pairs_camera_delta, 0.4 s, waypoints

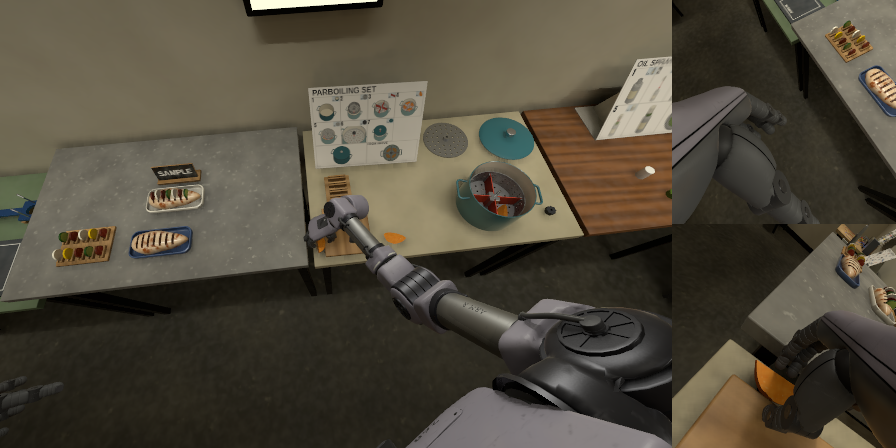R -50 63 955, 0 41 91, -98 16 -7, 40, tips 15 19 124, 23 75 125, 5 75 125, -11 40 66, -27 38 59. L -468 256 420, 40 6 91, 90 -23 -38, 96, tips 15 12 123, 26 -105 124, 5 -106 125, -16 -106 122, -40 -102 103. Base. Head -35 66. Camera 933, 0 -41 -91

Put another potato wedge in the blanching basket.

R: position x=-1 y=+2 z=+5 grip=+1 thumb thumb_x=+0 thumb_y=+0 thumb_z=+0 index index_x=+0 index_y=+0 index_z=+0 middle middle_x=+0 middle_y=+0 middle_z=+0 ring ring_x=+0 ring_y=+0 ring_z=-1 little little_x=+0 little_y=+0 little_z=+0 | L: position x=+0 y=+0 z=+0 thumb thumb_x=+0 thumb_y=+0 thumb_z=+0 index index_x=+0 index_y=+0 index_z=+0 middle middle_x=+0 middle_y=+0 middle_z=+0 | base forward=+0 left=+0 turn_left=+0.0
